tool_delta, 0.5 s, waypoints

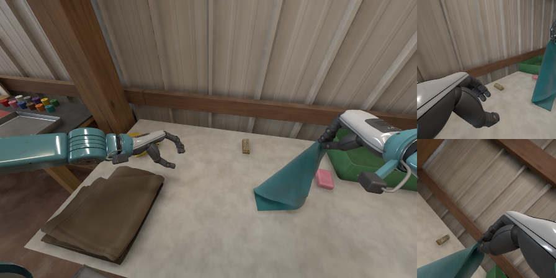R 283 263 286, -1 87 49, -2 -49 87, 0, tips 15 38 126, 22 49 125, 5 44 124. L -100 375 332, 60 80 -4, -37 23 -90, 40, tips 15 -20 125, 21 -75 126, 4 -74 125. Base. Head 18 42. Camera 580, 0 67 74, 100 0 0

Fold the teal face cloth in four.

R523551463499500500500t501516494i498492497m500499499 L496498483497515497501t500500500i500501500 B500499500 E499500
